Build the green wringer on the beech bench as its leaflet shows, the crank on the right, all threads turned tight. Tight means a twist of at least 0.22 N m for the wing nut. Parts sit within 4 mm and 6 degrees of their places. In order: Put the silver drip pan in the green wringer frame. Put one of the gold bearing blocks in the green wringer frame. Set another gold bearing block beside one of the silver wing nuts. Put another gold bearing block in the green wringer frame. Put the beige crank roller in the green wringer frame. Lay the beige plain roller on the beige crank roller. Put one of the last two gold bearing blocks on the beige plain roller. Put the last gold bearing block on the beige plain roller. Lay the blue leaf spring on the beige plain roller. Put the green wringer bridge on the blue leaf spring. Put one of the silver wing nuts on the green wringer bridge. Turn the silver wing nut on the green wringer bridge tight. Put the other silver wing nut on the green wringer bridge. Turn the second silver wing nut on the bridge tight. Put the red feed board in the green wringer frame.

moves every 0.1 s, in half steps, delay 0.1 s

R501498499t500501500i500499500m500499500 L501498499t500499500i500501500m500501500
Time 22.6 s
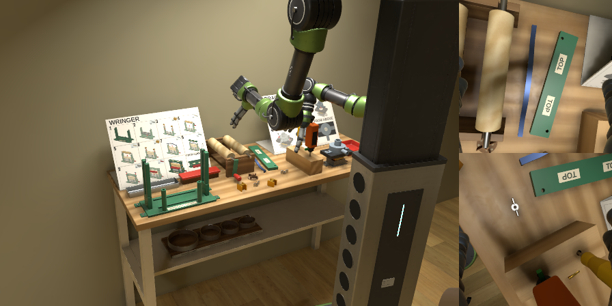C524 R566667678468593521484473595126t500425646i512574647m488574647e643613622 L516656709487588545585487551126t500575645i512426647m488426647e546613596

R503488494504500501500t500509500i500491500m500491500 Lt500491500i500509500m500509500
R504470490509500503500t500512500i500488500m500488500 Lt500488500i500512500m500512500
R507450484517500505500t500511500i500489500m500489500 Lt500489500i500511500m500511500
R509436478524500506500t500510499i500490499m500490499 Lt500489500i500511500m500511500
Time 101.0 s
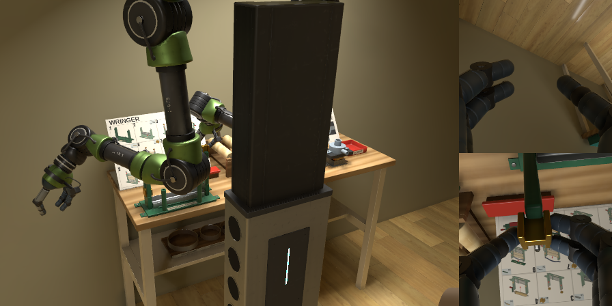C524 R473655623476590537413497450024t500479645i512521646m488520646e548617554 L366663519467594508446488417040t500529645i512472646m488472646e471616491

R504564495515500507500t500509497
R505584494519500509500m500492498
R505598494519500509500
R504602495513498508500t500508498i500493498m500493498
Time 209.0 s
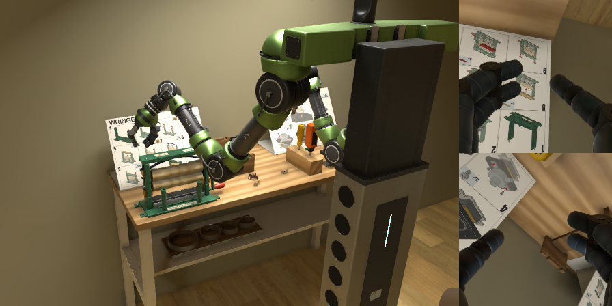C524 R571638707481593532481529406060t500461645i512538646m488538647e614659631 L418651624472594519421488439026t500522645i512479646m488479647e502652579

B500459500
B500467501
B500477500
B500487500
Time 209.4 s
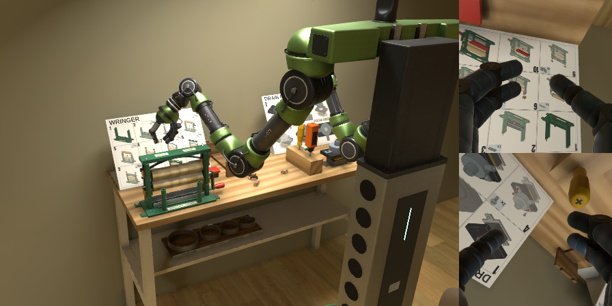C524 R586638715480593532482528406060t500461645i512538646m488538647e627659638 L433651631471594519421488439026t500522645i512479646m488479647e515652586

hold
hold
hold
hold
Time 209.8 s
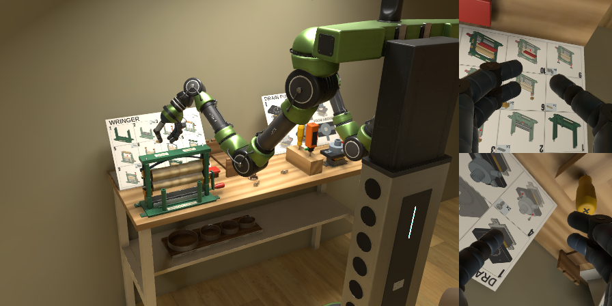C524 R587638716481593532482529406060t500461645i512538646m488538647e628659638 L434651632472594519421489439026t500522645i512479646m488479647e516652587

hold
hold
hold
hold
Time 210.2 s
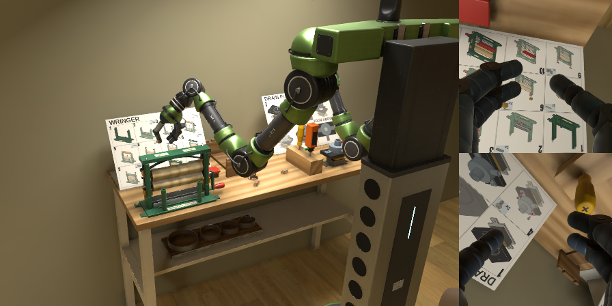C524 R587638716481593532482529406060t500461645i512538646m488538647e628659638 L434651632472594519421489439026t500522645i512479646m488479647e516652587

hold
L523496501499506498500
L549492505498514497500
L580488510497524495500
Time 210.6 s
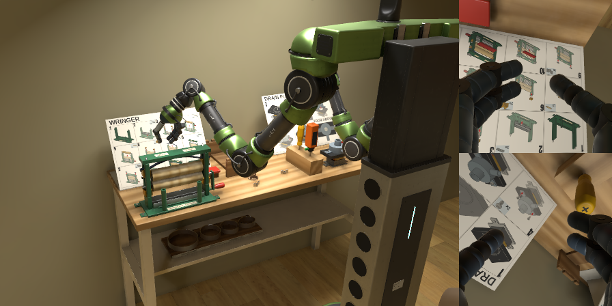C524 R587638716481593532482529406060t500461645i512538646m488538647e628659638 L435651632472594519420489441026t500522645i512479646m488479647e517653586

L602486514495534493500
L621484516494542492500
L631484516493548490500
L635488518490554490500
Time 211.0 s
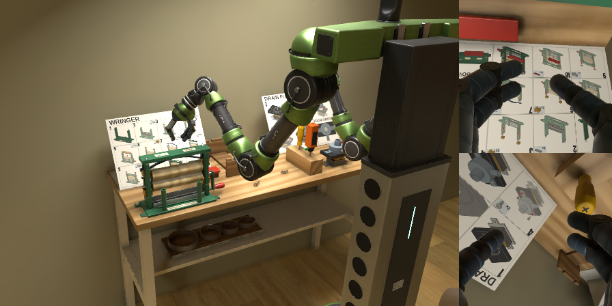C524 R587638716481593532482529406060t500461645i512538646m488538647e628659638 L452649635480596521410490458026t500522645i512479646m488479647e525657585

L637496519488558489500
L636512520488560489500
L635528518486560490500
L628548516486562490500
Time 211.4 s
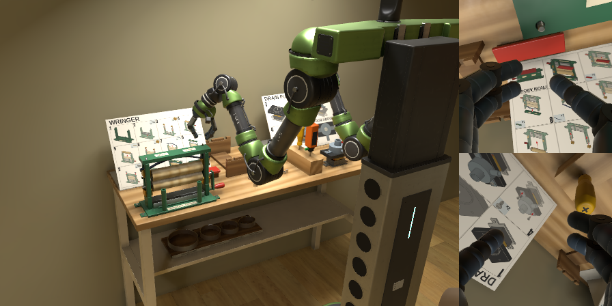C524 R587638716481593532482529406060t500461645i512538646m488538647e628659638 L475649638492598519401494490026t500522645i512479646m488479647e534661583

L621562516485562493500
L614576516487562495500
L608586515485560496500
L605590515486558498500
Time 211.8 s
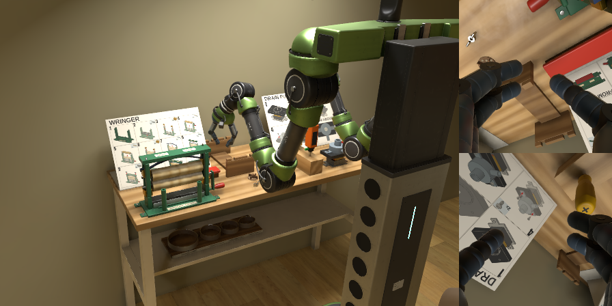C524 R587638716481593532482529406060t500461645i512538646m488538647e628659638 L495660642501599512403498526026t500522645i512479646m488479647e544665575

L605592515486556498500
L602592514487554499500
L600588514488550501500
L588580512491542501500
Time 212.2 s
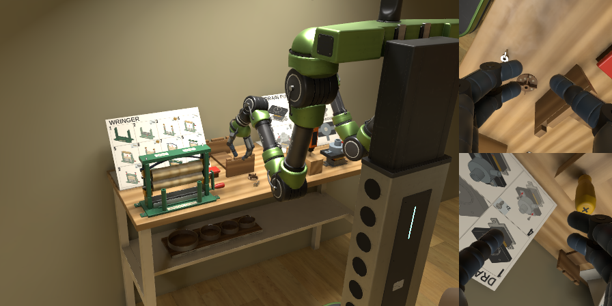C524 R587638716481593532482529406060t500461645i512538646m488538647e628659638 L513676644504600502417502555026t500522645i512479646m488479647e552668566

L575570509493532500500
L552556505497520500500
L533544502497512500500
L517532500
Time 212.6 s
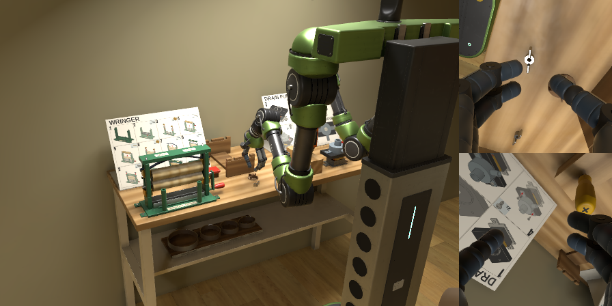C524 R587638716481593532482529406060t500461645i512538646m488538647e628659638 L524687646503600497428504569026t500522645i512479646m488479647e555669560

L509522499500502500500
hold
L502504499
hold
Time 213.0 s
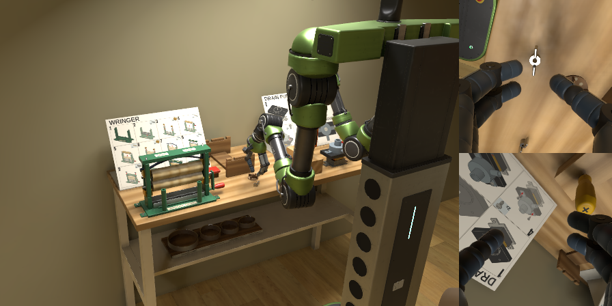C524 R587638716481593532482529406060t500461645i512538646m488538647e628659638 L526691646503600497429505570026t500522645i512479646m488479647e556669559

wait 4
L499500498
hold
hold
L499498498
hold
hold
hold
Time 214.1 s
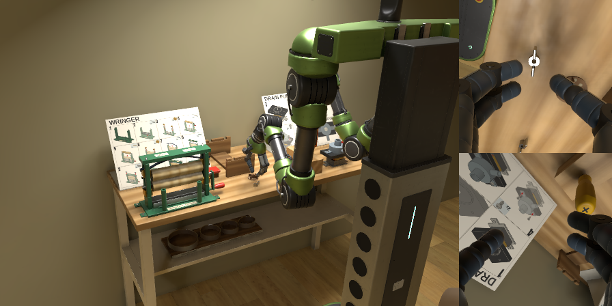C524 R587638716481593532482529406060t500461645i512538646m488538647e628659638 L525691646503600497429504570026t500522645i512479646m488479647e556669559

L503518498
L504538499
L503558498
L503566498
L502558496
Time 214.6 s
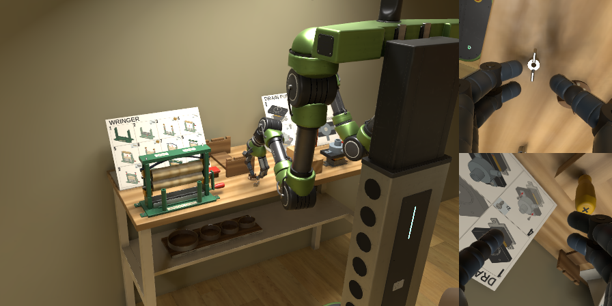C524 R587638716481593532482529406060t500461645i512538646m488538647e628659638 L526698646503600497429505570026t500522645i512479646m488479647e557669556

L502542496
L502524496
hold
hold
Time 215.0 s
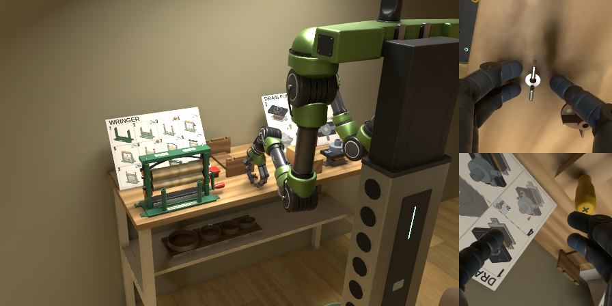C524 R587638716481593532482529406060t500461645i512538646m488538647e628659638 L526704646503600497429504570026t500522645i512479646m488479647e557670554

hold
Lt500496500i500505500m500505500
hold
Li500505500m500505500
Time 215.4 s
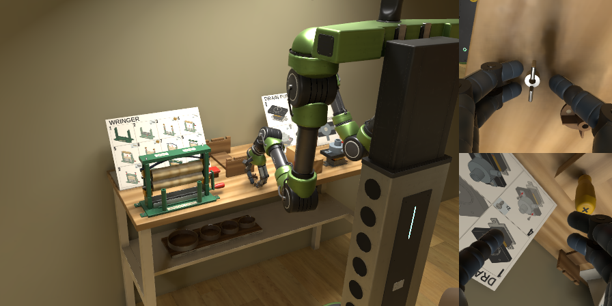C524 R587638716481593532482529406060t500461645i512538646m488538647e628659638 L526705646502600497429504570021t500520645i512482647m488482647e557670554

Lt500496500i500505500m500505500
Lt500496500i500505500m500505500
Lt500496500i500505500m500505500
Lt500496500i500505500m500505500
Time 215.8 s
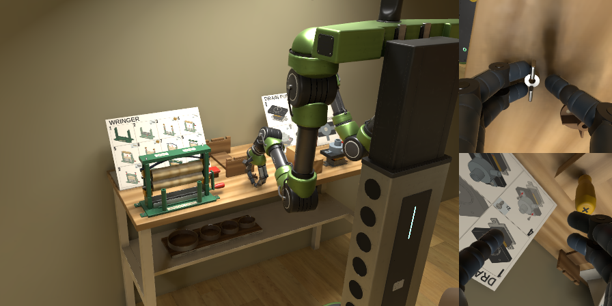C524 R587638716481593532482529406060t500461645i512538646m488538647e628659638 L526705646503600497429504570012t500517645i512488647m488487647e557670554

Lt500496500i500505500m500505500
Lt500496501i500505500m500505500
Lt500501501i500505500m500506500
Lt500498499i500502499m500503499
Lt500494497i500505497m500505497
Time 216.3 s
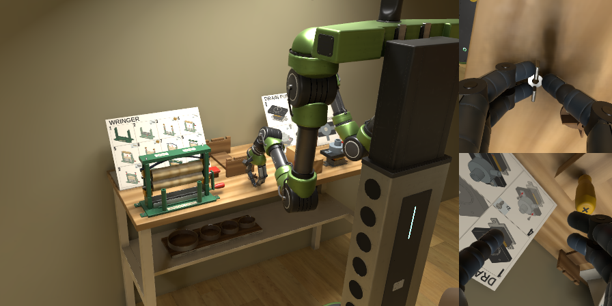C524 R587638716481593532482529406060t500461645i512538646m488538647e628659638 L526704646503600497429504570006t500515646i512492647m488492648e557670554

Lt500490495i500506496m500506496
Lt500490496
Lm500507497
hold
